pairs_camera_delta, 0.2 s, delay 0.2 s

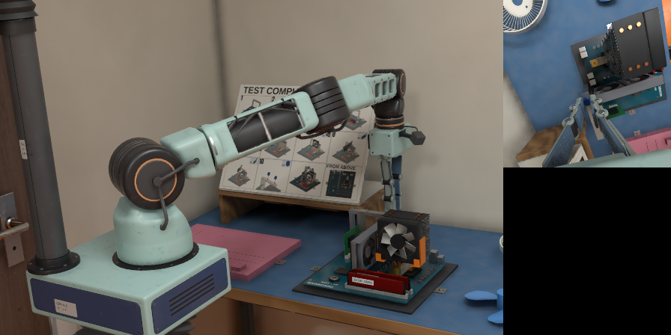R 328 82 1872, 8 96 26, -59 26 -76, 15. Base. Camera 726, -8 -96 -27

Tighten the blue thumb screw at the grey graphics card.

position x=+0 y=+0 z=+0 rotation rx=+4.0 ry=+47.5 rz=+13.2 grip=-3
